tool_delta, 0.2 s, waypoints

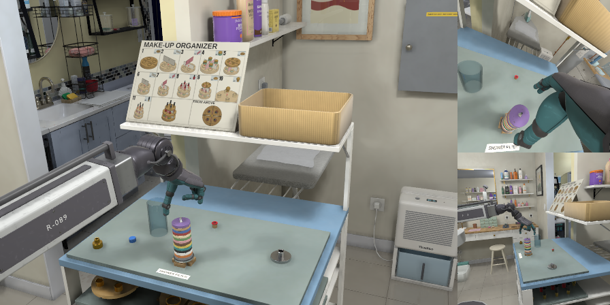R -146 577 1142, -12 99 7, 72 4 69, 93, tips 15 -10 122, 24 103 119, 7 102 123, -8 32 78, -18 32 70. Base. Camera 775, -1 35 94, 100 4 0

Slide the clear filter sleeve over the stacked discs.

R502501500t500502500i500499501m500499500r500500499l500500500 B500500500
